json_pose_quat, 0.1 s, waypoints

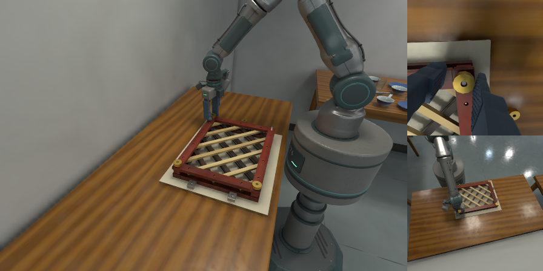R 499 -186 76, -7 -7 -100, -66 -75 10, 41. Base. Camera 585 742 576, -3 -83 -56, -100 3 2
{"arm": {"position": [0.499, -0.186, 0.076], "rotation": [0.044, 0.934, -0.354, -0.022], "gripper": 0.041}, "base": [0.000, 0.000, 0.000]}

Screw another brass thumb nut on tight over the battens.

{"arm": {"position": [0.498, -0.183, 0.076], "rotation": [0.046, 0.904, -0.424, -0.024], "gripper": 0.017}, "base": [0.000, -0.001, 0.000]}
